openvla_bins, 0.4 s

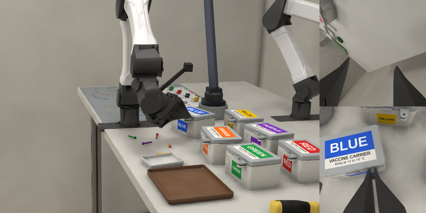R 78 22 1416, 54 64 55, 56 21 -80, 6. L 586 -41 1446, -10 80 -60, 78 43 45, 75. Camera 1283, 2 -97 -24

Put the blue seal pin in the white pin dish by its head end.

129 108 120 124 128 127 7 128 128 128 128 128 128 255
